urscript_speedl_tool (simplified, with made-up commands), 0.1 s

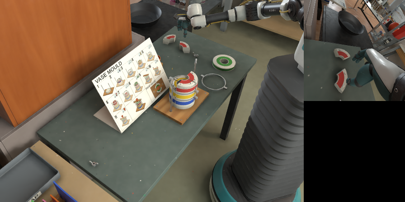R 193 1025 1574, 0 100 0, -30 0 95, 61, tips 15 9 125, 24 85 126, 7 85 125, -10 40 66, -22 39 60. Base. Camera 1148, 0 72 69, 100 0 0

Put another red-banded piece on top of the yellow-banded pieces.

speedl(in_tool([-0.001, 0.003, 0.002, 0.00, 0.00, 0.00]), a=5)
rq_move(92)
set_thumb([0.000, 0.000, 0.000])
set_index([0.000, 0.000, 0.000])
set_middle([0.000, 0.000, 0.000])
set_ring([0.000, 0.000, 0.000])
set_little([0.000, 0.000, 0.000])
set_base([-0.051, -0.126, 0.13])
